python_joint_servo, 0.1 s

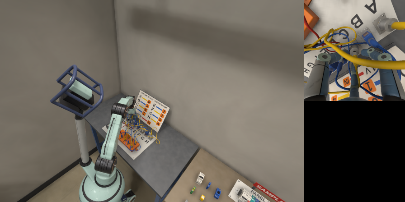R joints -33 33 82 -5 59 15, 467 306 84, 0 0 -100, 94 34 0, 37, tips 0 -25 146, 24 14 146, -23 14 146. Torso joints 262. Base. Camera -209 -497 1191, 60 48 -64, 67 -74 7
arm.servo_j([-0.572, 0.569, 1.425, -0.092, 1.028, 0.265])
arm.gripper.move(0.037)
arm.move_thumb(0.000, -0.025, 0.146)
arm.move_index(0.024, 0.014, 0.146)
arm.move_middle(-0.023, 0.014, 0.146)
torso.move(0.262)
base.move(0.000, 0.000, 0.000)

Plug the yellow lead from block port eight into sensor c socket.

arm.servo_j([-0.571, 0.571, 1.423, -0.090, 1.030, 0.263])
arm.gripper.move(0.035)
arm.move_index(0.023, 0.013, 0.147)
arm.move_middle(-0.023, 0.014, 0.147)
